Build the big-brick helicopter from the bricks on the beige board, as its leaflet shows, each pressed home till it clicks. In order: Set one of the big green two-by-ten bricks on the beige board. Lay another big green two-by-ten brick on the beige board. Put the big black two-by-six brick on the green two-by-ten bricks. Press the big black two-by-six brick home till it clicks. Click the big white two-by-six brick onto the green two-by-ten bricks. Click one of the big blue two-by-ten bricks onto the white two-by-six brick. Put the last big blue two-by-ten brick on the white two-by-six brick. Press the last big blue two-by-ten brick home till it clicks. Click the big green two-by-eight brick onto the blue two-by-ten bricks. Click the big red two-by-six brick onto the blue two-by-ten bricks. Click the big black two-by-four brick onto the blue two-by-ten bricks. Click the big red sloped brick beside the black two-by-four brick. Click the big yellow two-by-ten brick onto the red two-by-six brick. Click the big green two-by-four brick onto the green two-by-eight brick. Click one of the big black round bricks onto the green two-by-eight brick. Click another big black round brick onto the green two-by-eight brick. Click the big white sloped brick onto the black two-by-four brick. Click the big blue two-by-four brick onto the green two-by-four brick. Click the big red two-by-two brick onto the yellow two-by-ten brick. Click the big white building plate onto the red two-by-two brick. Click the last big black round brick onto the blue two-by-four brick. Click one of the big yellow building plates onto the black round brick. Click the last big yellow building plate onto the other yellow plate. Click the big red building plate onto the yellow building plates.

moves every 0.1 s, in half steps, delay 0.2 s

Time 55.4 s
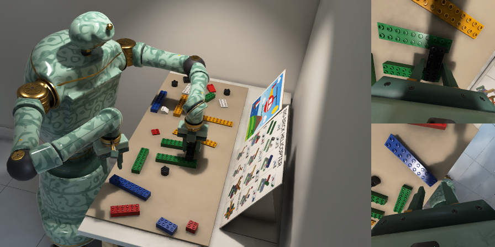C537 R453752509500600500414500449043e396710466 L523760551501600505599500484031e522704620

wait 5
L500498500
hold
L498498499
hold
L498500499500498500500
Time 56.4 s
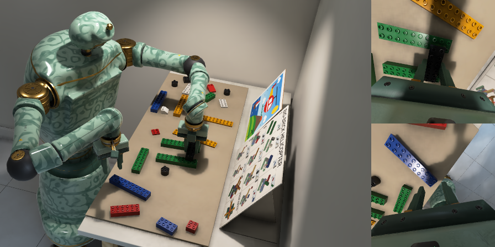C537 R453752509500600500414500449043e396710466 L523760550501600505599500484031e522704620

hold
hold
L500498500
hold
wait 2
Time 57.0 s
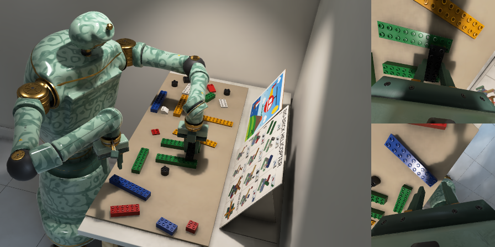C537 R453752509500600500414500449043e396710466 L523760550501600505599500485031e522704620

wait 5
L497498501502502501500
L497498501500502500500
L499500502497500501500
L499502502
L499502502496500500500
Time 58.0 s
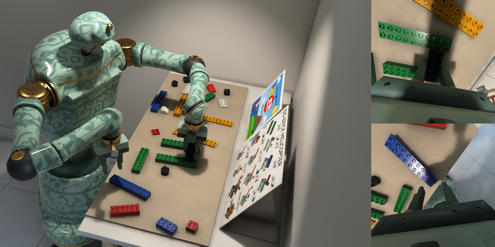C537 R453752509500600500414500449043e396710466 L523760550500600505599500484031e522704620

hold
hold
hold
hold
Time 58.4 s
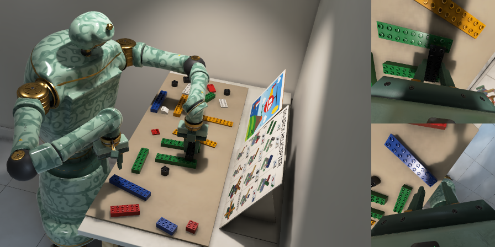C537 R453752509500600500414500449043e396710466 L523760550500600503599500484031e522705621

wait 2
L499502502497500501500
L499504502
L499506502
L499510502
L499514502499500502500
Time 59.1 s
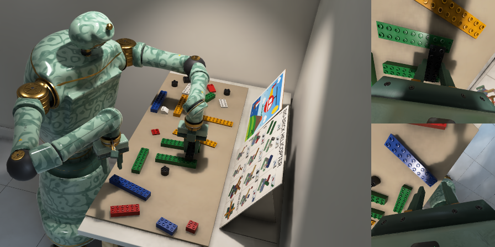C537 R453752509500600500414500449043e396710466 L523760550500600502599500484031e523705621

L499518502
L499518502
L499518502504500502500
hold
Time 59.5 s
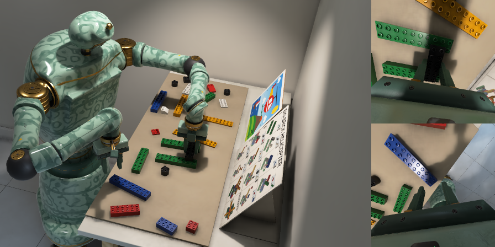C537 R452752509500600500414500449043e396710467 L523760550500600501599500484031e523706622

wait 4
L499510502
L499502502502500501510
hold
hold
hold
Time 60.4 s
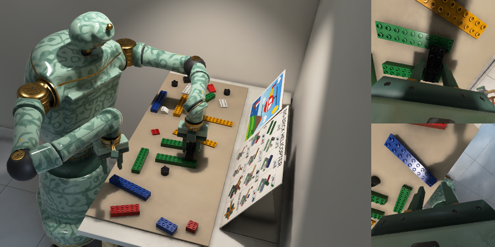C537 R453752509500600500414500449043e396710466 L523761550500600501599501484041e523706622

hold
hold
R487502495 L500480500
R472504489 L501460503
R447508480 L504454514500504500500
